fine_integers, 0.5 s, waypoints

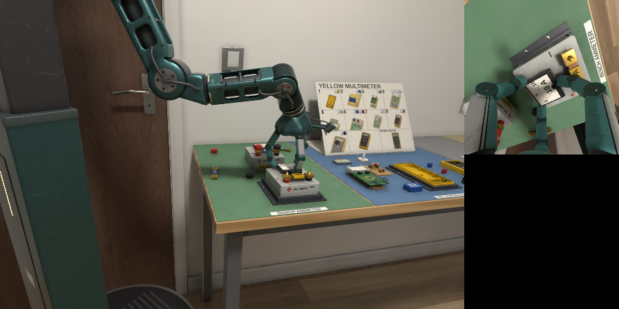R 383 -330 69, 0 1 -100, -99 16 0, 59, tips 0 -37 152, 33 19 152, -34 20 152. Base. Camera -276 -637 352, 74 58 -34, 62 -78 3
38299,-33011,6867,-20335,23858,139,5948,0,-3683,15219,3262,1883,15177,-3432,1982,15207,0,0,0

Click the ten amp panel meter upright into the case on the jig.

38299,-33011,6067,-20356,23887,-61,4460,0,23,13468,-1046,-322,12524,974,-822,12355,0,0,3
